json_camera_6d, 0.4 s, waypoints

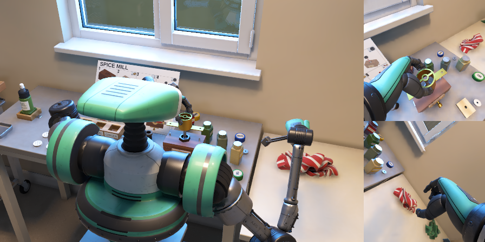R 399 72 1334, 32 55 77, 0 -81 59, 36, tips 15 12 124, 15 82 126, 7 44 74, -10 40 66, -21 39 60. L 12 -12 1570, 36 88 32, -53 47 -71, 50, tips 14 -14 124, 24 -79 125, 7 -80 125, -10 -43 55, -22 -42 51. Base. Camera 1064, 0 -83 -57
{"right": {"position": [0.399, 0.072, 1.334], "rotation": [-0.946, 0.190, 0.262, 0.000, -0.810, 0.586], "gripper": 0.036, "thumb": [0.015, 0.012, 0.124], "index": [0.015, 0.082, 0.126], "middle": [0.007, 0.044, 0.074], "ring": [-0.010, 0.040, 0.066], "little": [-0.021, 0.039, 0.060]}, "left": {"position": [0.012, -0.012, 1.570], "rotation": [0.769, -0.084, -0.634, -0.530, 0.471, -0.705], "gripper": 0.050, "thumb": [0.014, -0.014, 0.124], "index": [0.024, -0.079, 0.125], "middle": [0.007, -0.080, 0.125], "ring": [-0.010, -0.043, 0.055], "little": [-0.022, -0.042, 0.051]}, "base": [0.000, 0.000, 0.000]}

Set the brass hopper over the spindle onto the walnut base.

{"right": {"position": [0.398, 0.073, 1.334], "rotation": [-0.946, 0.189, 0.262, 0.000, -0.810, 0.586], "gripper": 0.036, "thumb": [0.015, 0.012, 0.124], "index": [0.015, 0.082, 0.126], "middle": [0.007, 0.044, 0.074], "ring": [-0.010, 0.040, 0.066], "little": [-0.021, 0.039, 0.060]}, "left": {"position": [0.012, -0.006, 1.575], "rotation": [0.769, -0.083, -0.634, -0.530, 0.472, -0.705], "gripper": 0.035, "thumb": [0.017, -0.044, 0.117], "index": [0.023, -0.063, 0.123], "middle": [0.007, -0.065, 0.122], "ring": [-0.010, -0.043, 0.055], "little": [-0.021, -0.040, 0.052]}, "base": [0.000, 0.000, 0.000]}
